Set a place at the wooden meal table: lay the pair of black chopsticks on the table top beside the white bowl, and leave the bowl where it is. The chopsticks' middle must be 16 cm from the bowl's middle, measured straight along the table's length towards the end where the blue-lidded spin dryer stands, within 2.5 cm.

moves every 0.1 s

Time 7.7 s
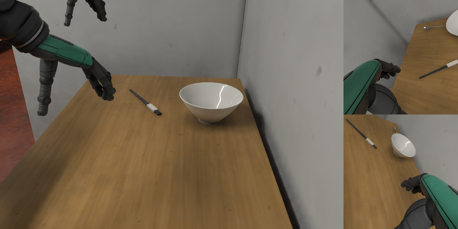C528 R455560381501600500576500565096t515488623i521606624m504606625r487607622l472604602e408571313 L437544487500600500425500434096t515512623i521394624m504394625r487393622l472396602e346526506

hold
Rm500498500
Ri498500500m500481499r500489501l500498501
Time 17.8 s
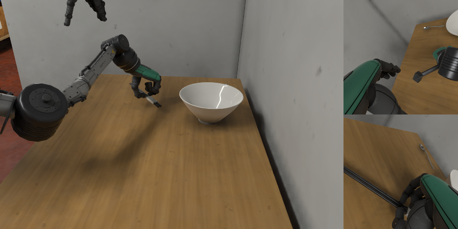C528 R482607483500600501586499551002t518534606i518558608m507544565r490542558l478541552e433573391 L437544487500600500425500434096t515512623i521394624m504394625r487393622l472396602e346526506

R503480496
R503484496
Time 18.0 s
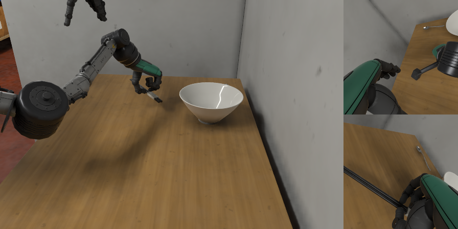C528 R483602482500600500586499551002t518534606i518558608m507544565r490542558l478541552e434571390 L437544487500600500425500434096t515512623i521394624m504394625r487393622l472396602e346526506

R502490497
hold
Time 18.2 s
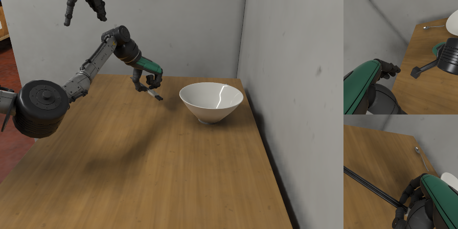C528 R483601482500600501586499551002t518534606i518558608m507544565r490542558l478541552e434571390 L437544487500600500425500434096t515512623i521394624m504394625r487393622l472396602e346526506

hold
hold
R502495491
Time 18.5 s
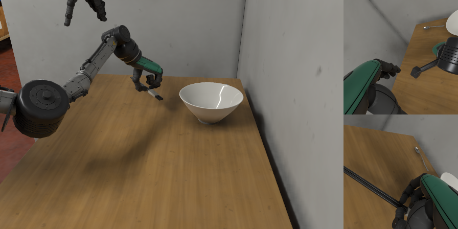C528 R483600482500600500586500551002t518534606i518558608m507544565r490542558l478541552e434570390 L437544487500600500425500434096t515512623i521394624m504394625r487393622l472396602e346526506

R505489481
R510484468
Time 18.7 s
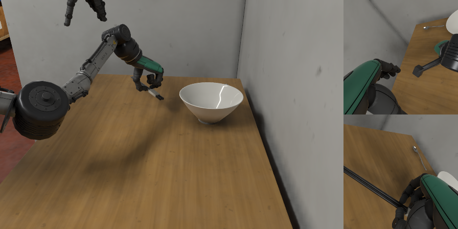C528 R484599480500600500586500551002t518534606i518558608m507544565r490542558l478541552e435570387 L437544487500600500425500434096t515512623i521394624m504394625r487393622l472396602e346526506

R513481459t500503499i501495498e509495466
R517480451e508493460
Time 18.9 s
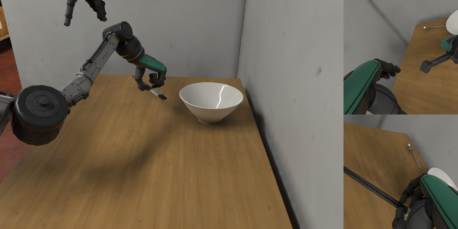C528 R487595471501600501586499551002t518534606i518557608m507544565r490542558l478541552e437570381 L437544487500600500425500434096t515512623i521394624m504394625r487393622l472396602e346526506

R520481448500499501500e506492459
R523484447500498501500
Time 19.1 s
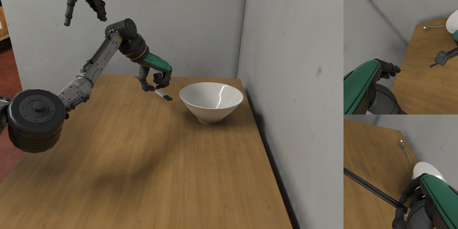C528 R491591461501600501586499551002t518534607i519557608m507544565r490542558l478541552e439568372 L437544487500600500425500434096t515512623i521394624m504394625r487393622l472396602e346526506

R525487446
R527491447499497500500
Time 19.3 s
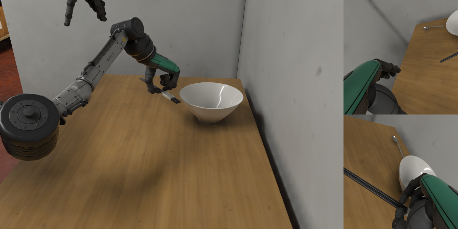C528 R496588450500600501585499552002t518534607i519557608m507544565r490542558l478541552e439567365 L437544487500600500425500434096t515512623i521394624m504394625r487393622l472396602e346526506

R530495448500496500500
R532501449500494501500
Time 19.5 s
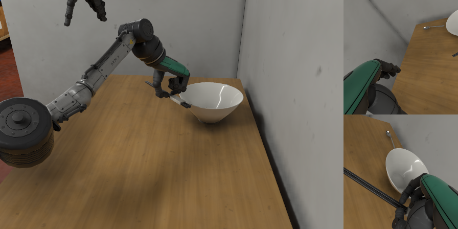C528 R501587442501600500584499554002t518534607i519557608m507544565r490542558l478541552e439566358 L437544487500600500425500434096t515512623i521394624m504394625r487393622l472396602e346526506

R535506450500494501500
R536514454500493500500
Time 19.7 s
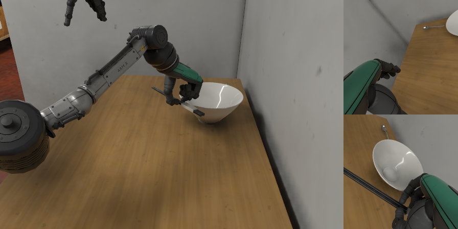C528 R508588433500600500582500558002t518534607i519557608m507544565r490542558l478541552e439564353 L437544487500600500425500434096t515512623i521394624m504394625r487393622l472396602e346526506

R537521459500492500500
R535529466500491500500
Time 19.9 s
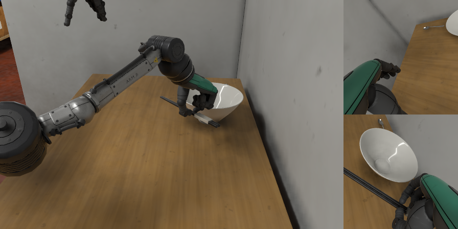C528 R518592422500600500578500563002t518534607i519557608m507544565r490542558l478541552e439564352 L437544487500600500425500434096t515512623i521394624m504394625r487393622l472396602e346526506

R533533475500491499500
R527536484500493499500
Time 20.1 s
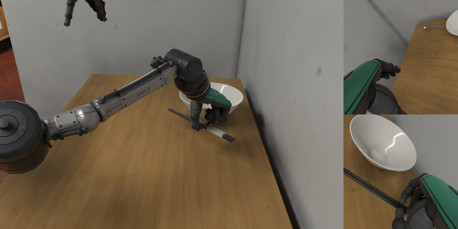C528 R525599416500600500574500568002t518534607i519557608m507544565r490542558l478541552e439564354 L437544487500600500425500434096t515512623i521394624m504394625r487393622l472396602e346526506

R521535492500495499500
R515531498500497499500
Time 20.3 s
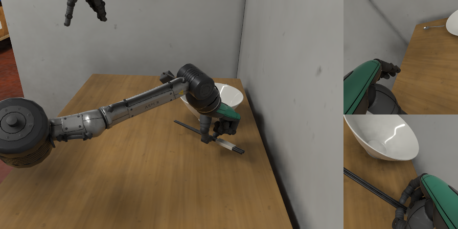C528 R530606414500600501571500570002t518534607i519557608m507544565r490542558l478541552e440565359 L437544487500600500425500434096t515512623i521394624m504394625r487393622l472396602e346526506

R511526501499498499500
R507519502
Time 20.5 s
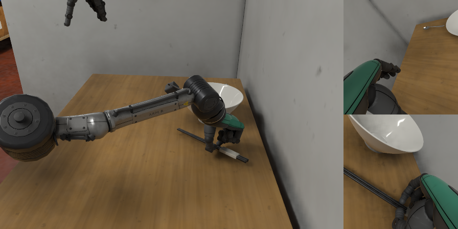C528 R532611415500600501570500571002t518534607i519557608m507544565r490542558l478541552e440565363 L437544487500600500425500434096t515512623i521394624m504394625r487393622l472396602e346526506

R504513502
R502506501
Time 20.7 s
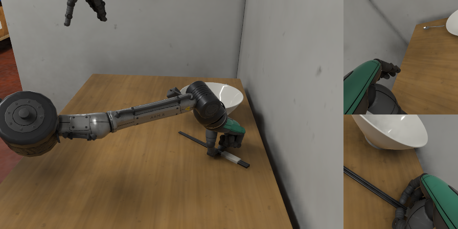C528 R533614415500600500570500572002t518534607i519557608m507544565r490542558l478541552e440565365 L437544487500600500425500434096t515512623i521394624m504394625r487393622l472396602e346526506

R500504501500500500500
hold
